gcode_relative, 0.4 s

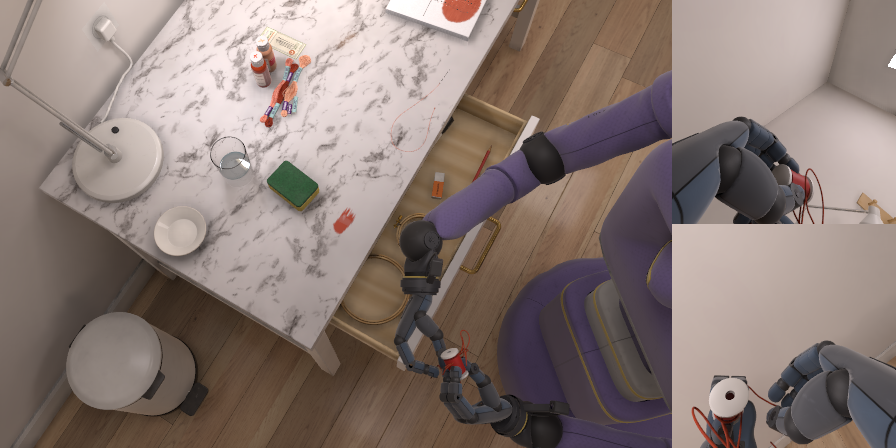R 558 -14 937, -34 93 -15, 93 31 -19, 4, tips 17 30 106, 26 49 107, 7 49 107. L 533 7 977, 24 -89 38, -84 -39 -38, 8, tips 19 -27 105, 26 -50 106, 7 -50 106. Camera 675 90 1976, -2 -34 -94, -97 25 -7

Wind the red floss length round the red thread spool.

T1 G91 G1 X0.0 Y0.0 Z0.0 A0.0 B0.0 C0.0 S0.0
T1 M100 (thumb) 0.1 4.4 0.1
T1 M100 (index) 0.0 -5.1 0.1
T1 M100 (middle) 0.0 -5.1 0.1
T2 G91 G1 X0.0 Y0.0 Z0.0 A0.0 B0.0 C0.0 S0.0
